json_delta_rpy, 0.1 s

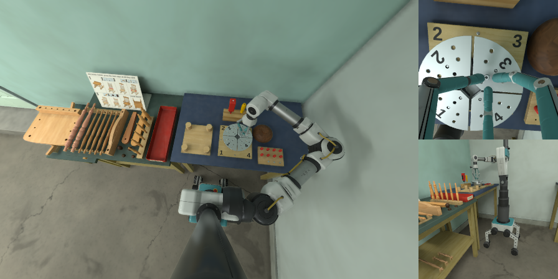R 487 -188 976, 0 0 -100, -42 -91 0, 15, tips 0 -13 199, 13 7 199, -12 7 199. Base. Camera 65 -2 1852, 36 4 -93, 11 -99 0

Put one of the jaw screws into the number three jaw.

{"arm": {"position": {"x": -0.2, "y": 0.5, "z": -2.3}, "grip": 0.10, "thumb": {"thumb_x": 0.0, "thumb_y": -2.7, "thumb_z": 0.5}, "index": {"index_x": 1.5, "index_y": 0.9, "index_z": 0.0}, "middle": {"middle_x": -1.5, "middle_y": 1.0, "middle_z": 0.0}}}
